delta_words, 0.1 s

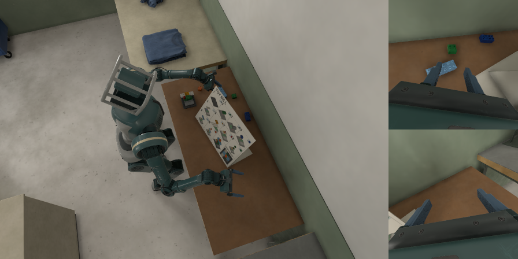R 230 1314 302, 87 48 -7, -8 -1 -100, 110. L 152 1415 992, 74 66 -12, -16 -1 -99, 53. Base. Camera 1503, -1 90 43, 100 2 0

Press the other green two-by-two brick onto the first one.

R right 0 L right 34 down 7 near 7 ccw 10 open 1 B500500500
